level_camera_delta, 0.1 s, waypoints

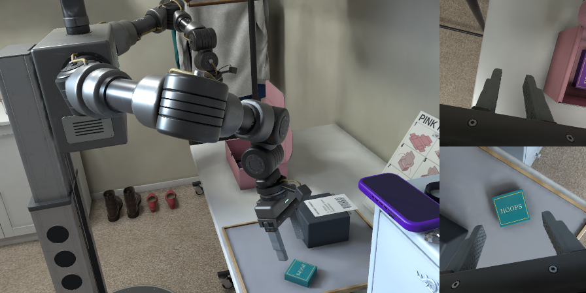R 112 580 733, 25 95 -18, -58 0 -81, 76. L -10 526 1485, 32 95 -2, 18 -8 -98, 30. Base. Camera 1491, -3 41 91, 100 8 0

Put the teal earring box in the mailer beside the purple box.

R519565490500495500497 L501501500500500499500 B500500500
